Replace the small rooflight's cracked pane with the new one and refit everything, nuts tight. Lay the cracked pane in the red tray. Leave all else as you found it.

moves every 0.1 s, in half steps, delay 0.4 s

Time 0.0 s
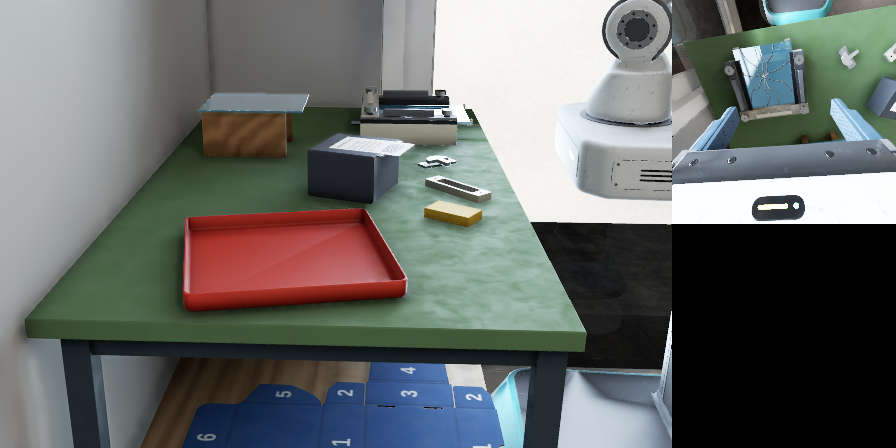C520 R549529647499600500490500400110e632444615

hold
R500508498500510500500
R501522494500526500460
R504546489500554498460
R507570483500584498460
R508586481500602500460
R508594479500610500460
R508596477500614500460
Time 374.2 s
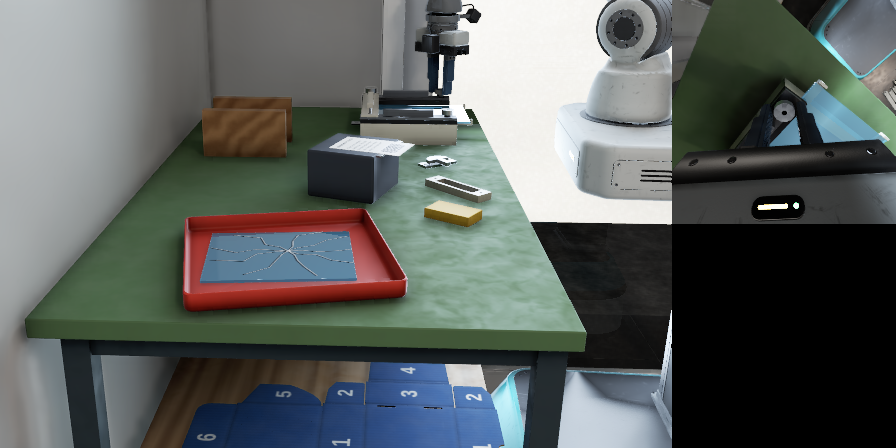C520 R555586683500600500573500432028e598455646

R502500502498386502490
R498500500498426502500
hold
R500500500500496500500
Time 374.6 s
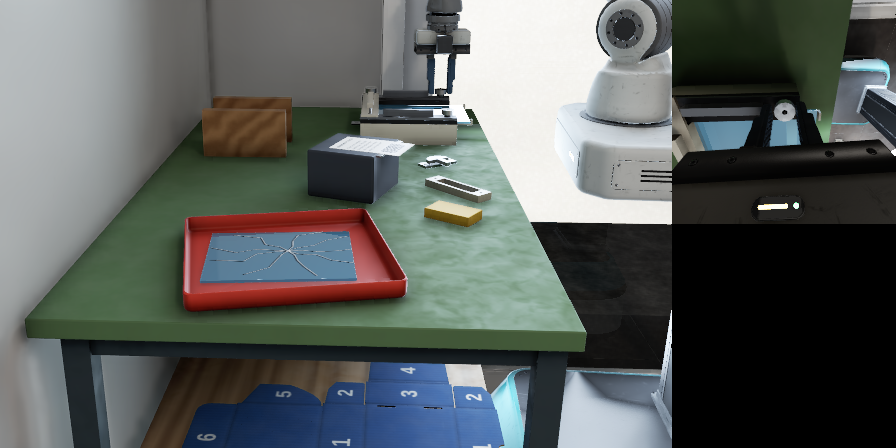C520 R556586683500600501599500513028e598455645

hold
hold
R498500500500500500493
hold
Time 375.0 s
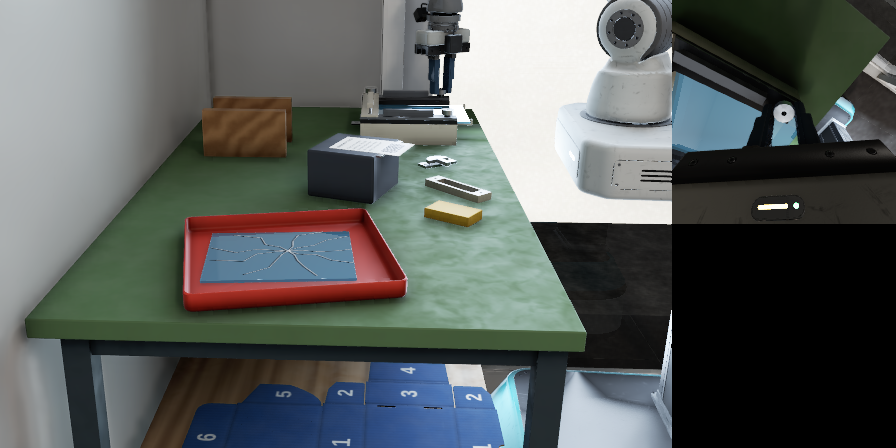C520 R556586683500600500584500554024e598455646

hold
R498500500500550500500
R498500500500600500500
R498500500500622500500
R498500500500622498500
R498500500500624498500
R498500500500624498500
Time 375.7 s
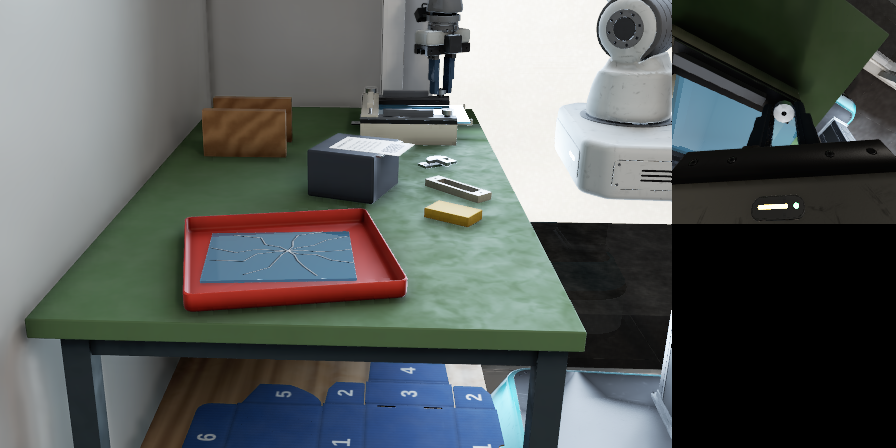C520 R556586683500600500590500544024e598455646

R500500500500624498500
R500500500500624498500
R500500500500624498500
R500500500500622498500
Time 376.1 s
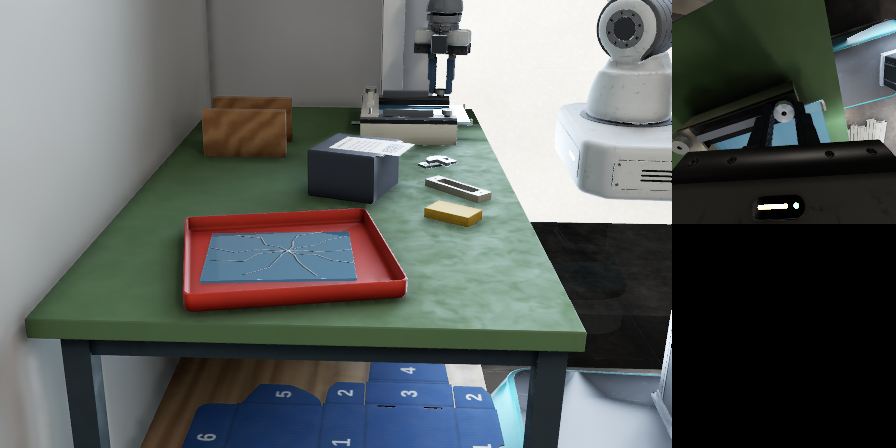C520 R556586683499600500591500459024e598455646

R500500500500622498500
R500500500500622498500
R500500500498622498500
R500500500498622498500
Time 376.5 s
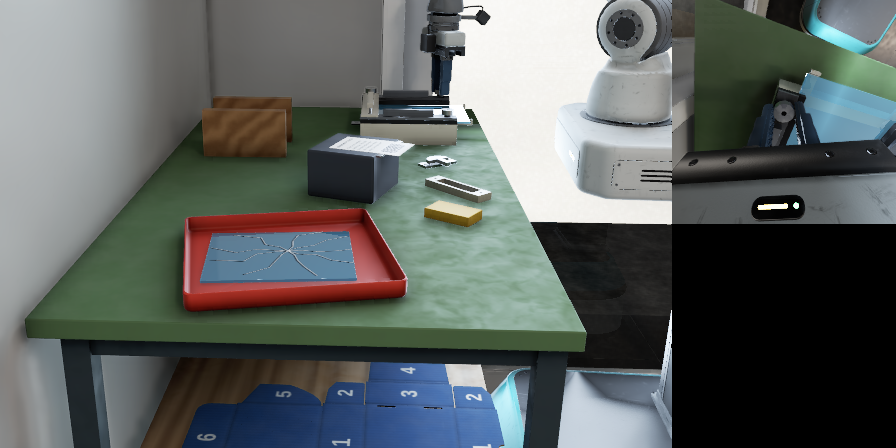C520 R556587683499600500525500403024e598455646

R498500500500622498500
R498500500500622500500
R498500500500622498500
R498500500500622498500
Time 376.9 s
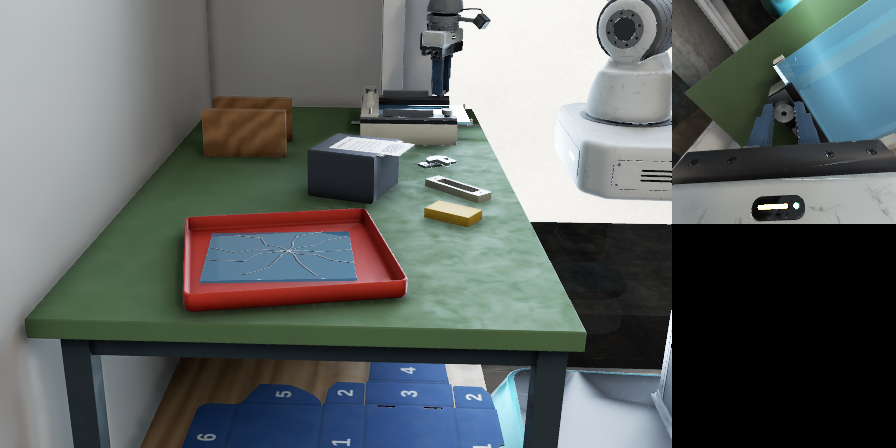C520 R556587683500600500441500420024e598455646

R498500500500622498500
R498500500500622498500
R498500500500622498500
R498500500500622498500
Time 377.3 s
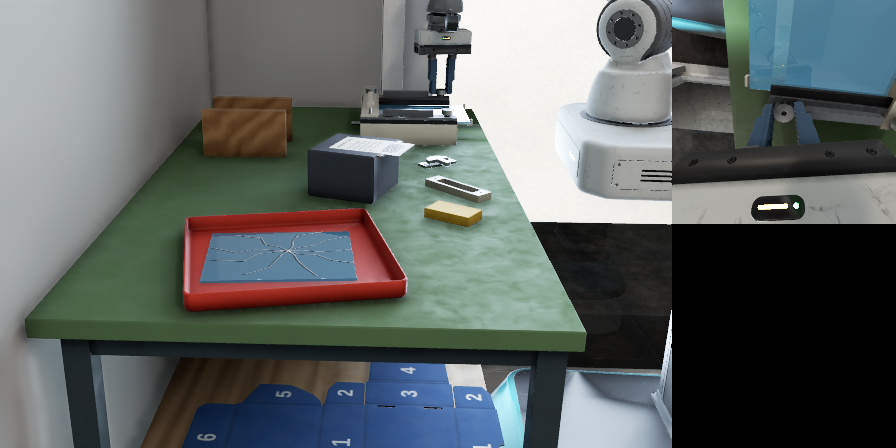C520 R556587683500600500400500495024e598455646

R498500500500622498500
R498500500500622498500
R498500500500620498500
R498500500500612500510
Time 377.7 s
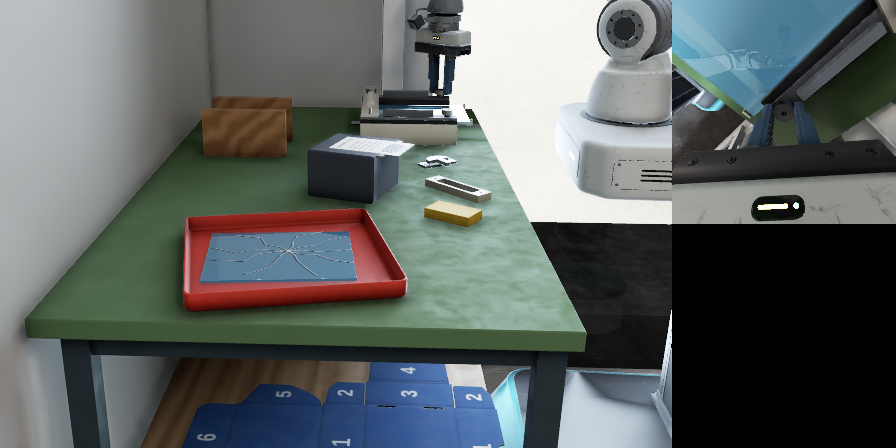C520 R556587683499600500433499574024e598455646

R498500500500572500504
R498500500500530500500
hold
R502500500500492500500
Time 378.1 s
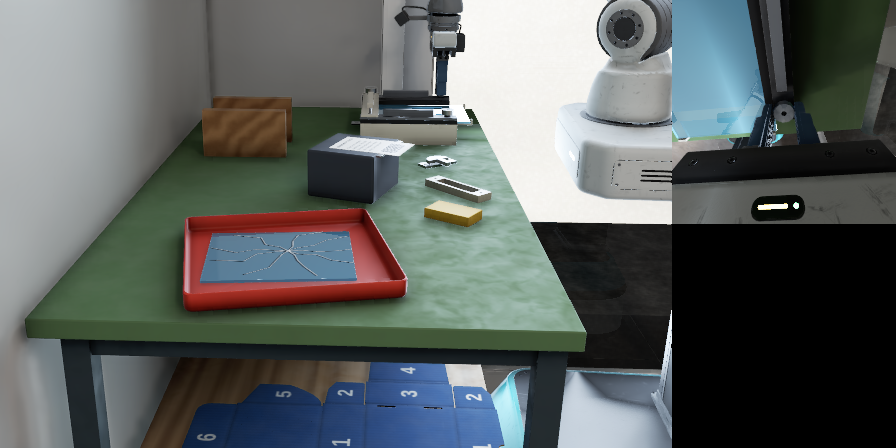C520 R556587683500600500515500599024e598455646

R502500500500450500500
R500498500500406500500
R500498500498382500500
R500500500498378500500
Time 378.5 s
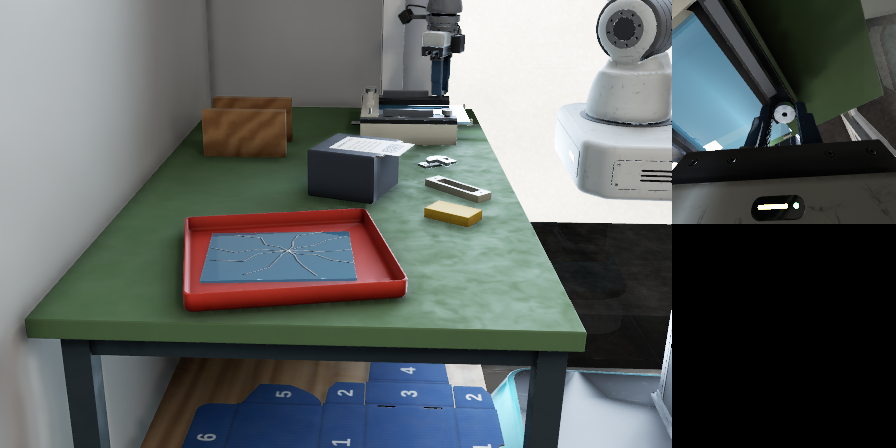C520 R555587683500600500546500589028e598455646

R500500500500378500500
R500500500500378502500
R500500498498378502500
R500500500498378500500
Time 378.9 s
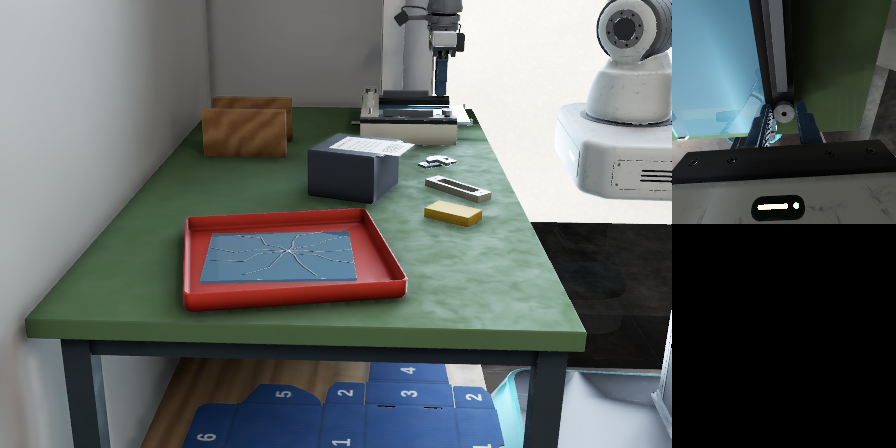C520 R555586683500600500491500600028e598455646

R500500500500378500500
R498500498500378500500
R500500498500378500500
R500500500498378502500
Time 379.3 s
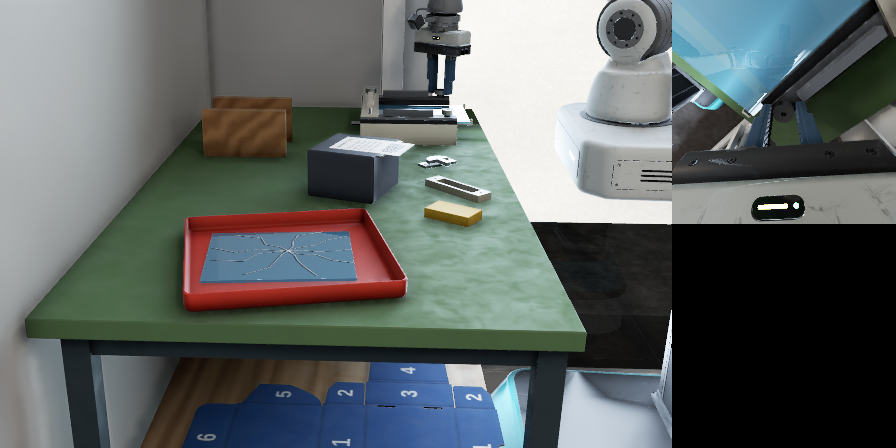C520 R555587683500600500424500565028e598455646

R498498500498378502500
R500498500500378500500
R502500500500378500500
R500500500500378500500
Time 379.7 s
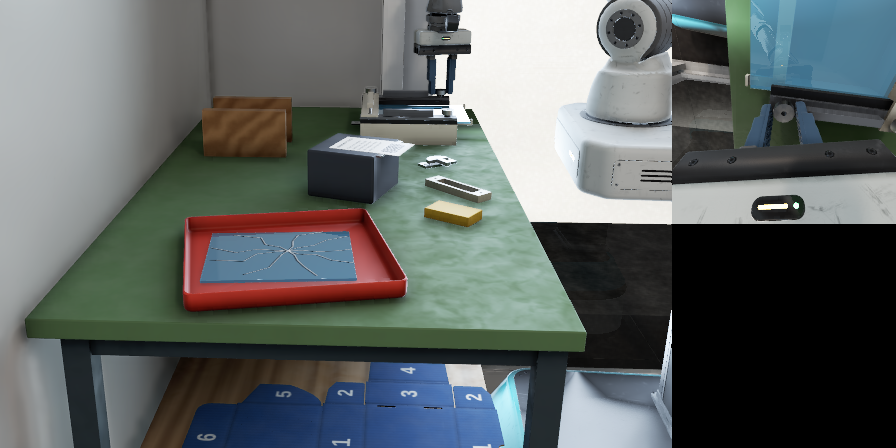C520 R556587684500600500404500472027e598455646

R500500500500380500500
R500500500500378502500
R500500500500378502500
R500500500500378500500
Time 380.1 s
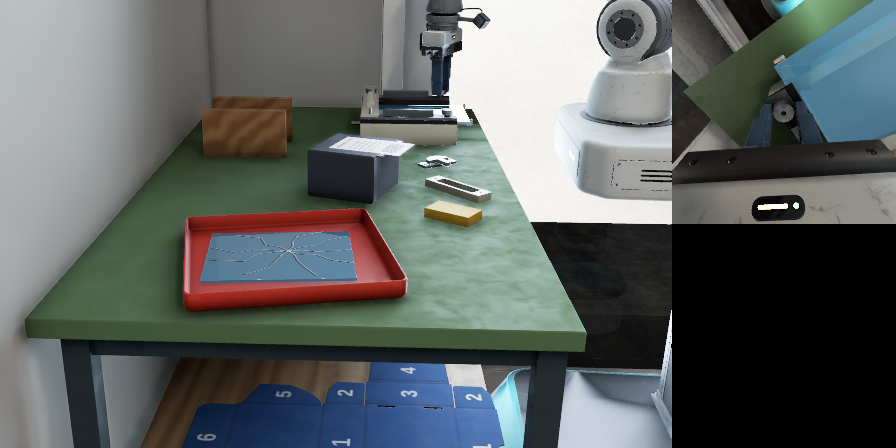C520 R556587683500600500462500408028e598455646

R500500500500378500500
R500500500500378500500
R500500500500380500500
R497498493498378500500
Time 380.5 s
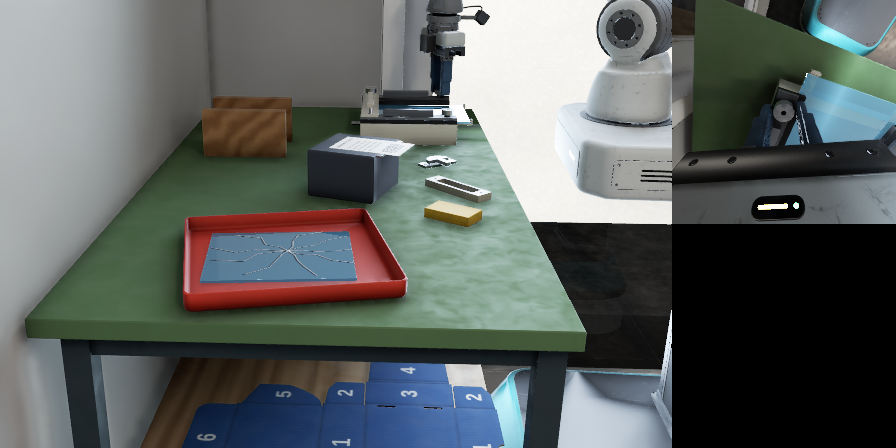C520 R555587683499600500547500412028e598455646

R498498498498378500500
R502500502498386502490
R498500498500426502500
hold
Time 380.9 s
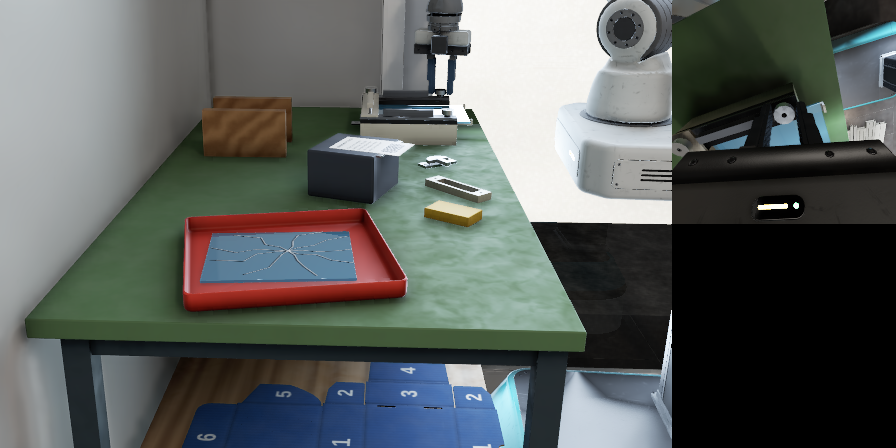C520 R556587684500600500595500470028e598455646

hold
R498500500500500500500
R498500500500500500493
hold
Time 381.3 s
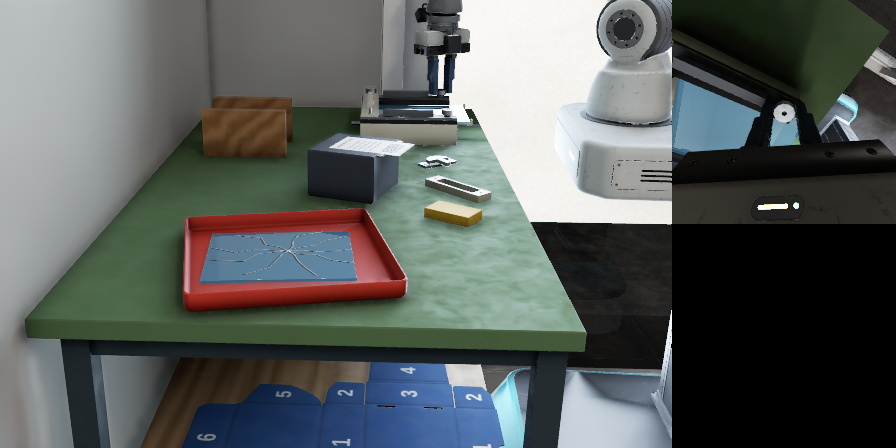C520 R556587683500600500585500552024e598455646

hold
R498500500500550500500
R498500500500600500500
R498500500500622500500
R498500500502624500500
R498500500502624498500
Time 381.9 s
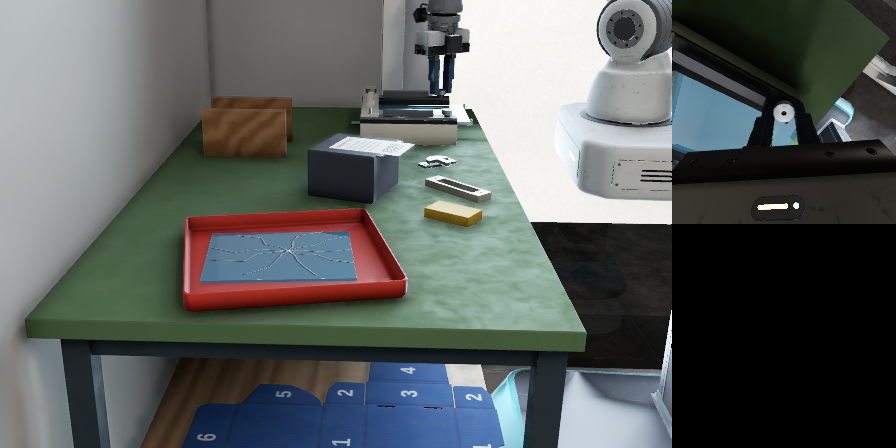C520 R556587683500600500584500555024e598455646

R500500500500624498500
R500500500500624500500
R500500500500624498500
R500500500500622498500
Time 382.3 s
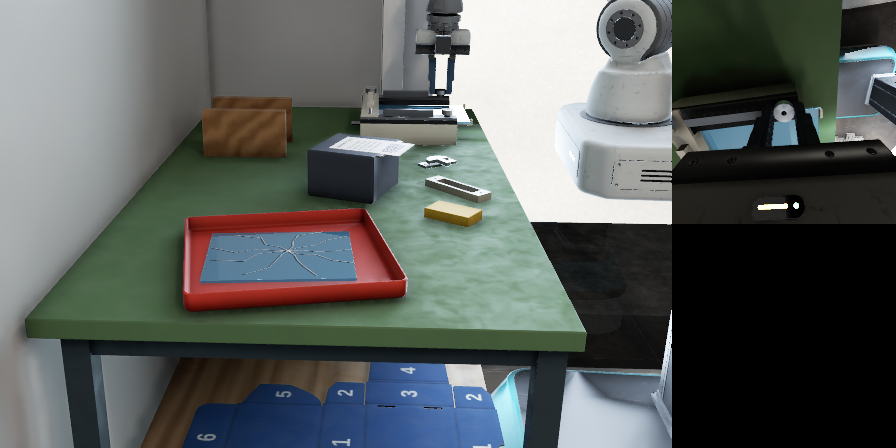C520 R556587683500600500598500480024e598455646

R500500500500620498500
R500500500500622498500
R500500500500622498500
R500500500500622498500
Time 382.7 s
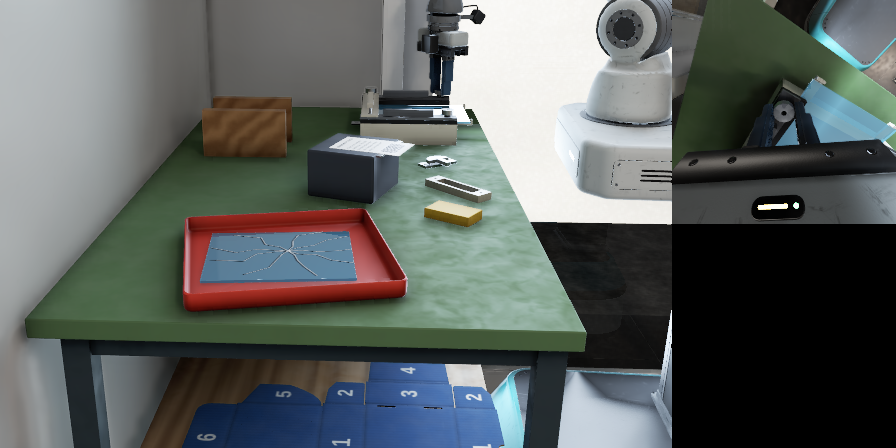C520 R556587683500600500545500411024e598455646

R500500500500622498500
R500500500500622498500
R500500500500622498500
R500500498500620498500
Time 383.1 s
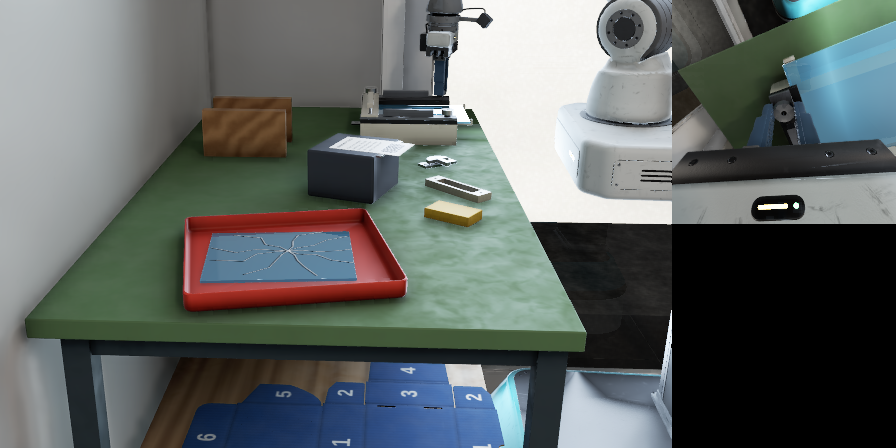C520 R556587684500600500460500408024e598455646

R498500498500620498500
R498500498500622498500
R498500498500622498500
R498500498498622498500
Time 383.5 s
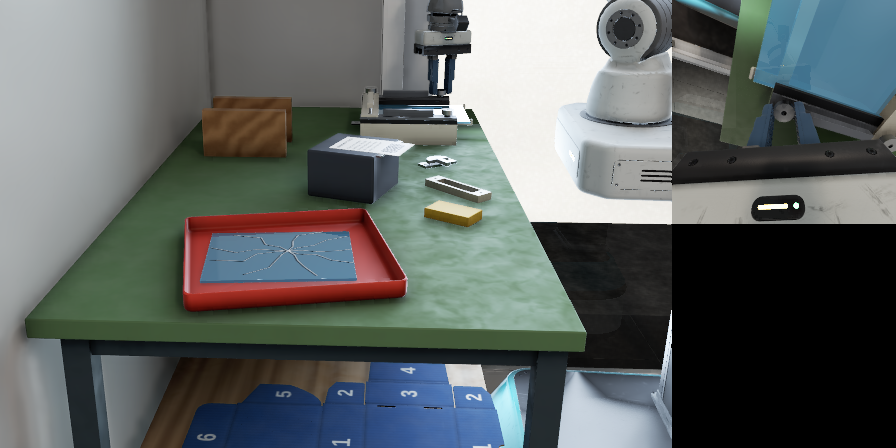C520 R556587684499600500404499473024e598455646

R498500500498622498500
R498500500498622498500
R498500500498622498500
R498500500498622498500
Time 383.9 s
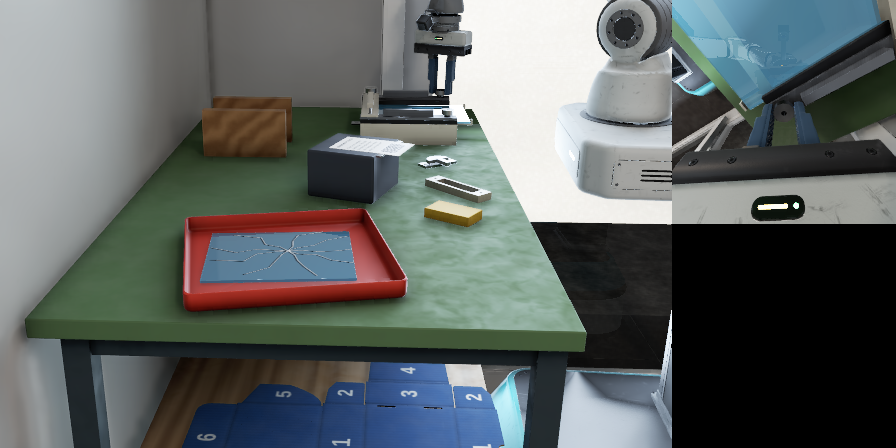C520 R556587684499600500418499557024e598455646

R498500500498612500510
R498500500500572500504
hold
R500500500498504500500
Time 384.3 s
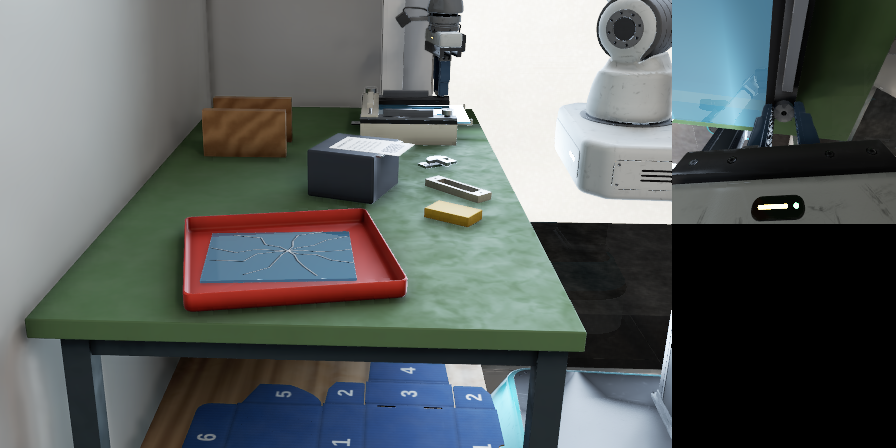C520 R556587683499600501482499598024e598455646

hold
hold
R500500498500492500500
R500500500500452500500
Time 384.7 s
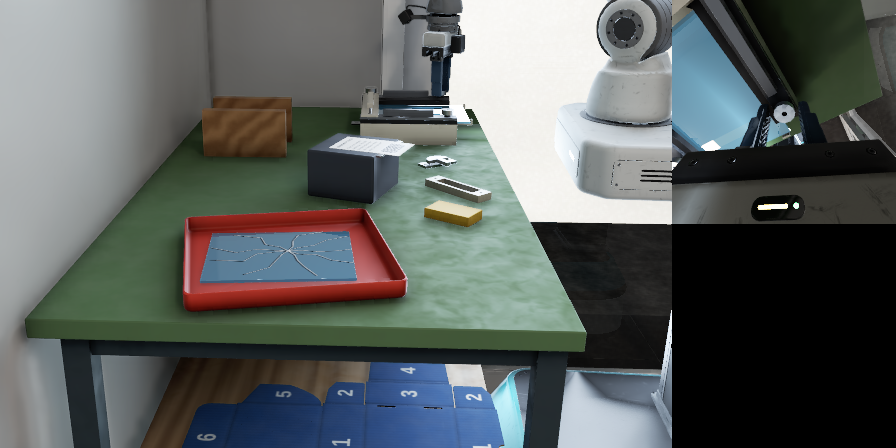C520 R555587683500600501545499589033e598455646

R500500500500406500500
R500500500500382500500
R500500500498378502500
R500498500498378502500
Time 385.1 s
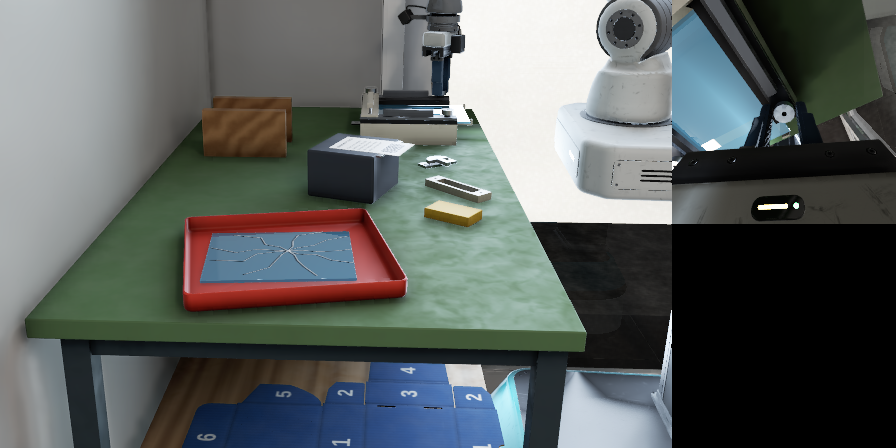C520 R556587683500600500545500589028e598455646

R500498500500378500500
R500500498500378500500
R500500500500378500500
R500500500498380500500
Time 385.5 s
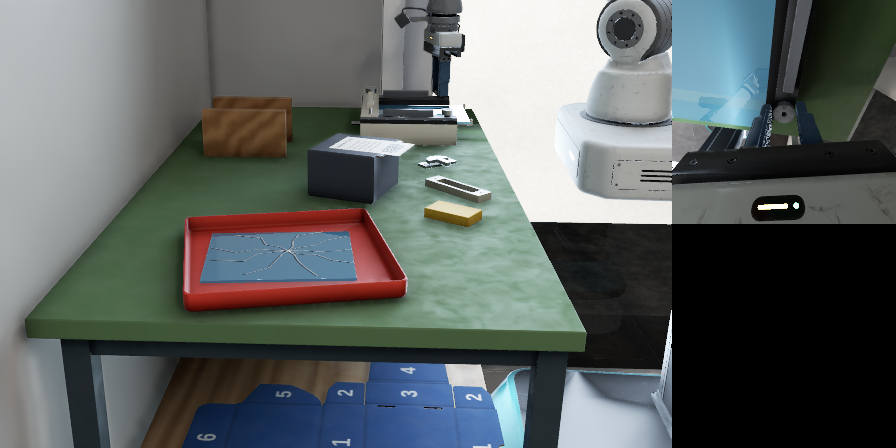C520 R556587683500600500480500598028e598455646

R499500496498378500500
R500500500498378502500
R500500500500378502500
R498500498500378502500
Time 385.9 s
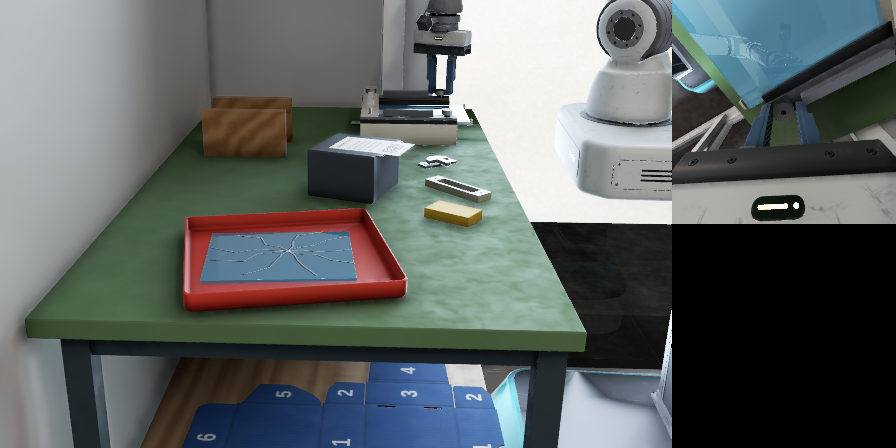C520 R556587684500600500411500546027e598455646

R498500498500378500500
R500500502500378500500
R500500500500378500500
R502500500500378500500
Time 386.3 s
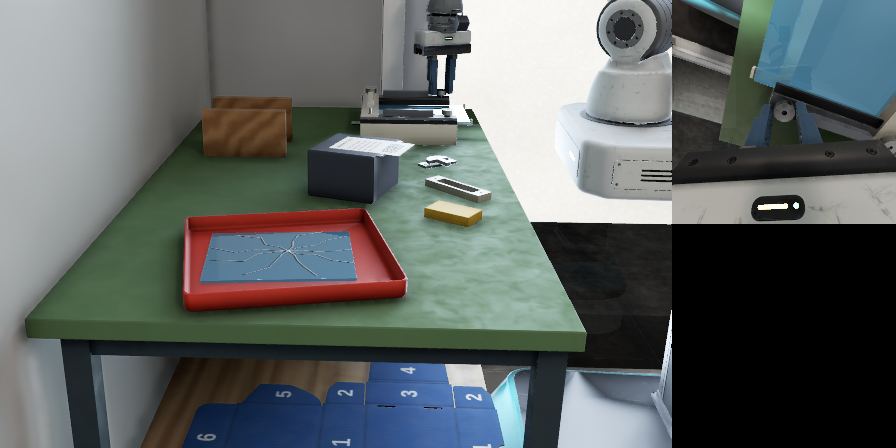C520 R556587684500600500408500461027e598455646

R502498500498378500500
R500498500498378500500
R500500500500378500500
R500500500500378502500
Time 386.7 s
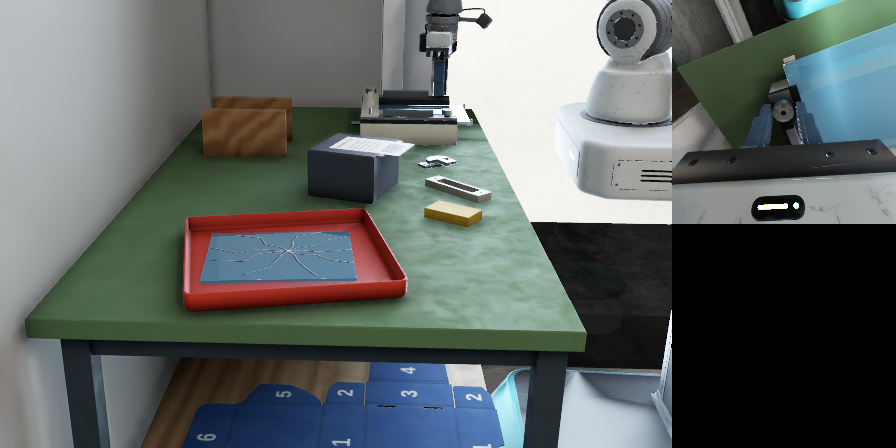C520 R555587683500600500483500401028e598455646

R500500500500380502500
R500500500500380500500
R498500498500378500500
R500500500500378500500
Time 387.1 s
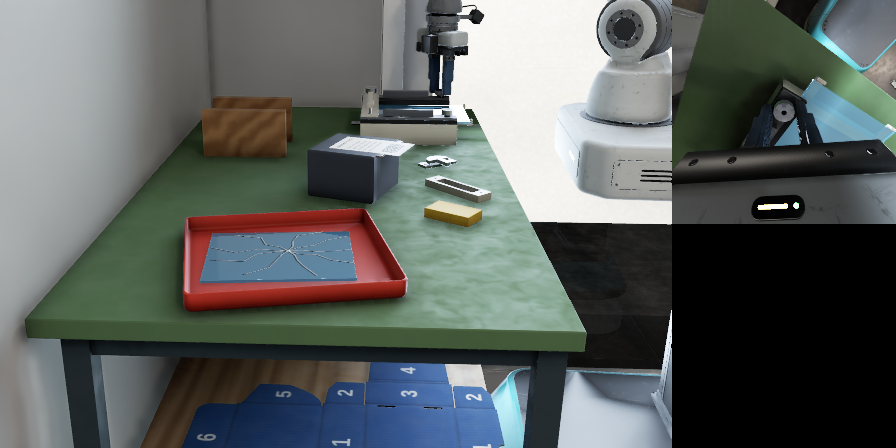C520 R556587683500600500566500425028e598455646

R500500500498386502490
R498498498498426500500
R498500500500472500500
R500500500
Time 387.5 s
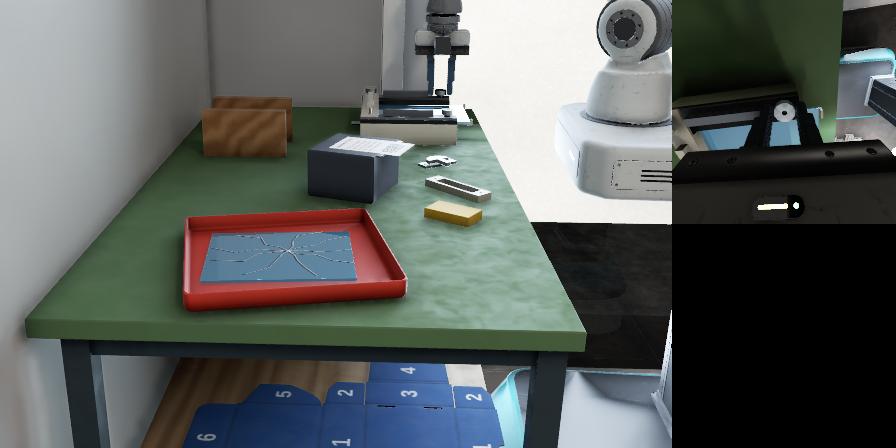C520 R555587683500600500600500503027e598455646

hold
hold
R498500500500500502493
R498500500500500502504
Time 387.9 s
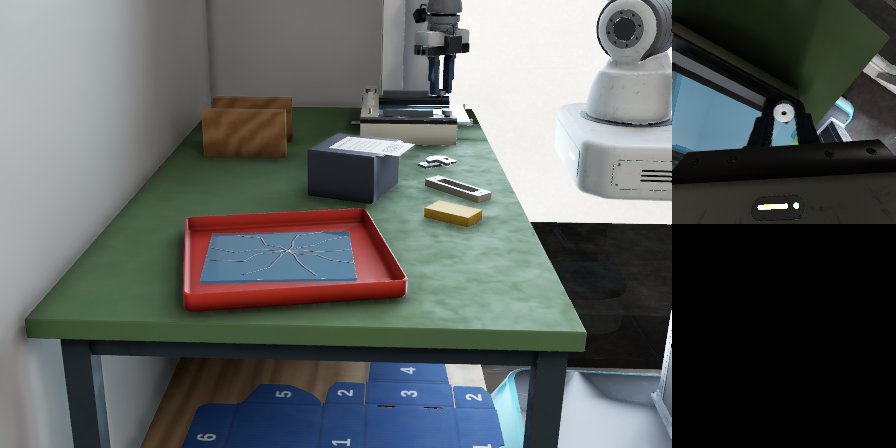C520 R556587683501600500584500555023e597455646

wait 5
R498500500500550502500
R498500500500600500500
R498500500502622500500
R498500500502622500500
R498500500502622500500
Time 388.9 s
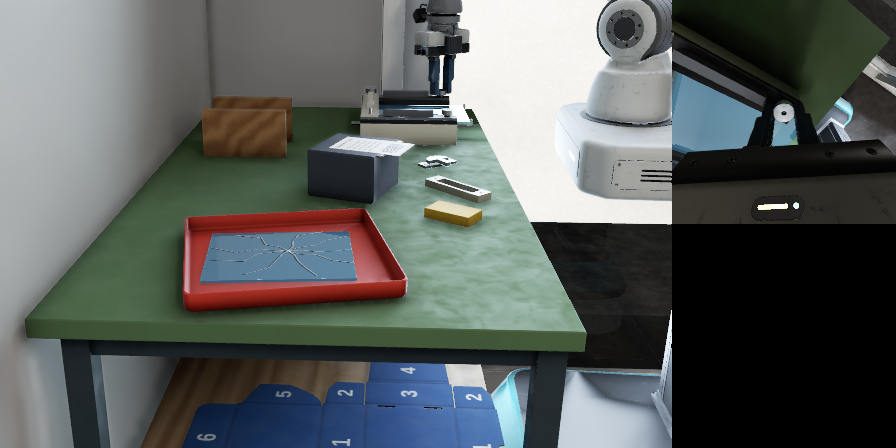C520 R556587683501600500585500552023e597455646

R500500500500622500500
R500500500500622500500
R500500500502622500500
R500500500502622498500
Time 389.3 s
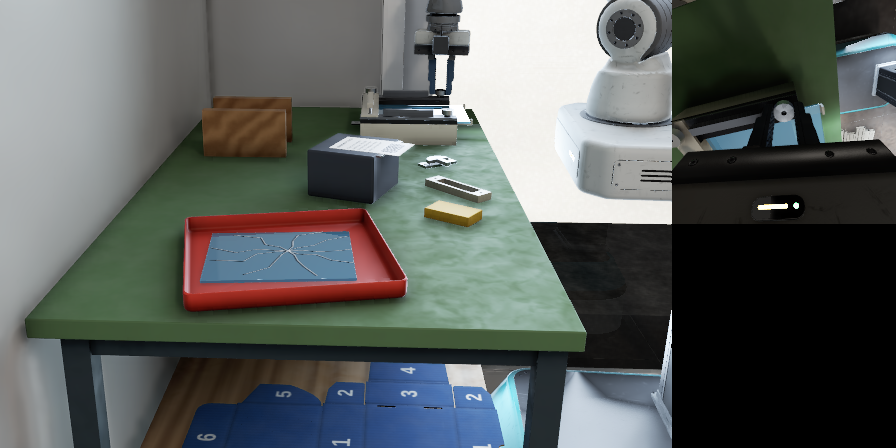C520 R556587683500600500598500480023e598455646

R500500500500622498500
R500500500500622498500
R500500500502622498500
R500500500502622498500
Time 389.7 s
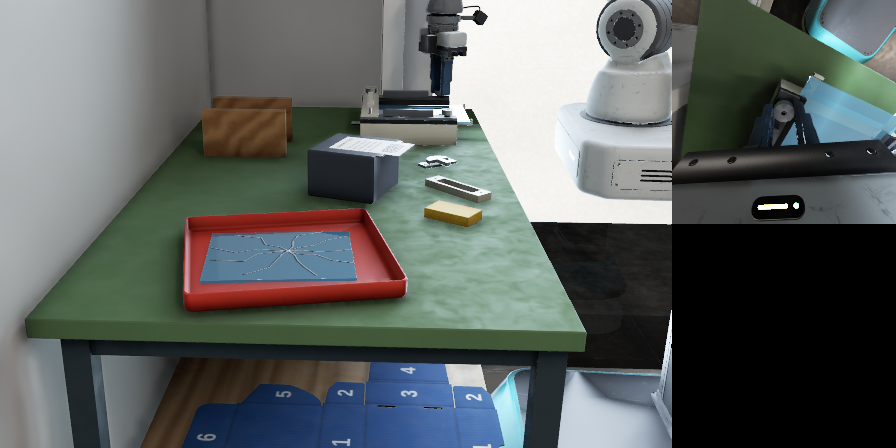C520 R556587683500600500536500407023e598455646

R500500500502622498500
R500500498500622498500
R500500498500622498500
R500500498500620498500
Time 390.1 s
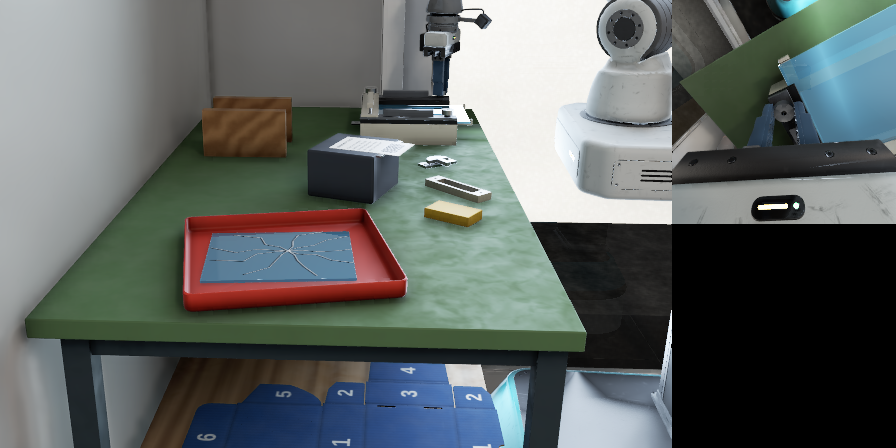C520 R556587684500600500450499413023e598455646

R498500498500620498500
R498500498500622498500
R498500498500622498500
R498500498498622498500
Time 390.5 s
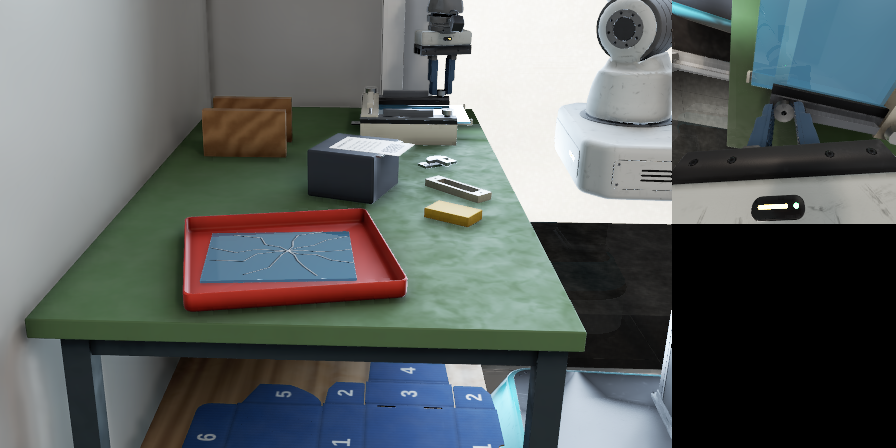C520 R556587684499600500401499484023e598455646

R498500498498622498500
R498500500498622500500
R498500500500622500500
R498500500500622500500
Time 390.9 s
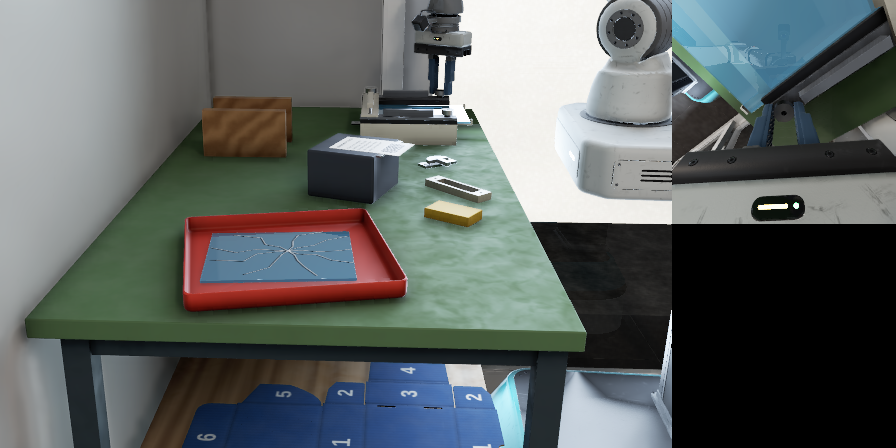C520 R556587684500600501425499566023e598455646

R498500500500614500510
R498500500500572500505
hold
R500500500500504500500
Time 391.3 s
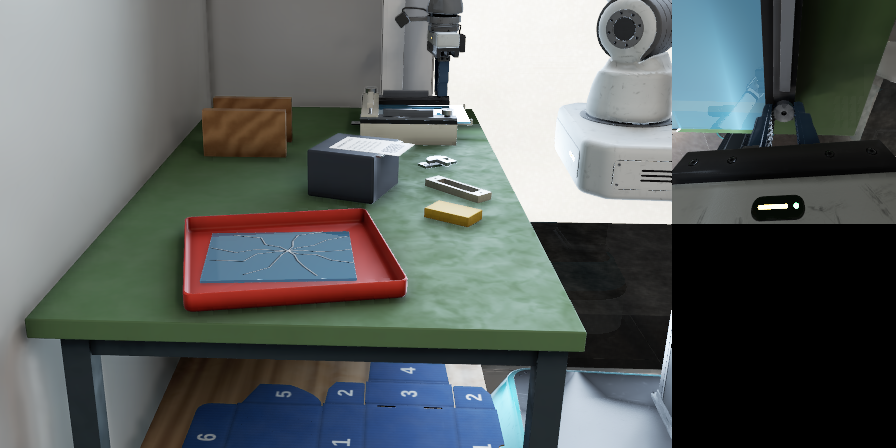C520 R556587683500600500504500600023e598455646

R500500500500492500500
R500500500500452500500
R500498500500410500500
R500498500498388500500
